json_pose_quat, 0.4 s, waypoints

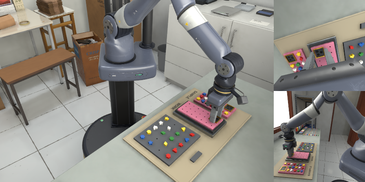R 490 353 872, 0 0 -100, 64 -77 0, 34. Base. Camera 1116 5 1470, -80 6 -59, 8 100 -1
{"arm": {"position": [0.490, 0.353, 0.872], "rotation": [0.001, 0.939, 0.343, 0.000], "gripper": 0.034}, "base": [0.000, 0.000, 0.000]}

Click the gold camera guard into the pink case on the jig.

{"arm": {"position": [0.488, 0.351, 0.858], "rotation": [0.001, 0.941, 0.339, 0.002], "gripper": 0.000}}
